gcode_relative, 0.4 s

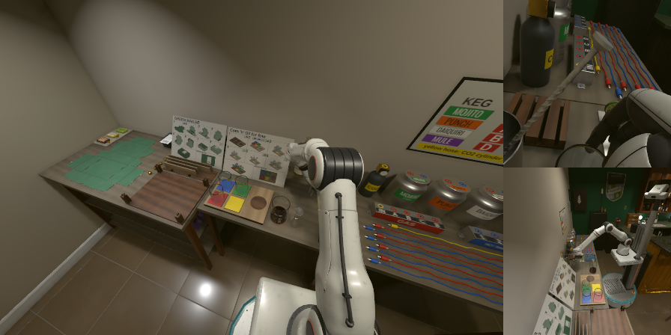R 718 -46 79, 30 -16 -94, -44 -90 1, 48, tips 22 19 177, 21 114 178, 9 62 105, -14 57 94, -30 56 84. Base. Camera 23 176 817, 70 17 -69, 24 -97 0

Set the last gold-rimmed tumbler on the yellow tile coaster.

G91 G1 X-0.7 Y0.4 Z0.1 A0.0 B0.0 C0.0 S29.2
M100 (thumb) 1.9 22.8 -3.9
M100 (index) 2.9 -28.1 -3.9
M100 (middle) 0.0 -1.1 -4.4
M100 (ring) 0.1 -0.1 -3.9
M100 (little) 0.7 1.1 -4.0
